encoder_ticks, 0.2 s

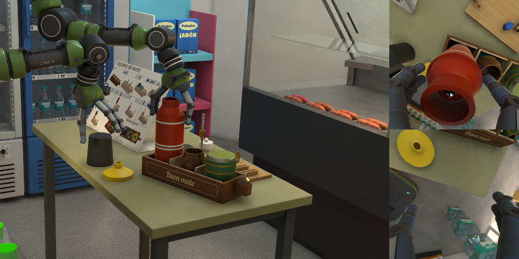R joints -17 -11 110 13 -107 59, 396 -150 176, 32 -27 -91, 71 -57 41, 126, tips 0 -75 146, 12 74 147, -12 74 147. L joints -24 25 69 6 -61 170, 605 -25 197, -10 6 -99, 83 -55 -12, 100, tips 0 59 145, 12 -57 147, -12 -57 147. Torso joints 828. Base. Camera 433 -1788 666, 13 95 -28, 99 -13 5
1852,1919,3301,2198,825,2721,126,0,-75,146,12,74,147,-12,74,147,1770,2329,2832,2114,1355,3979,100,0,59,145,12,-57,147,-12,-57,147,828,0,0,2048

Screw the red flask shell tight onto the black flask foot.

1852,1918,3301,2198,825,2721,126,0,-75,146,12,74,147,-12,74,147,1770,2329,2830,2114,1356,3977,94,0,54,145,12,-54,147,-12,-53,147,827,0,0,2048
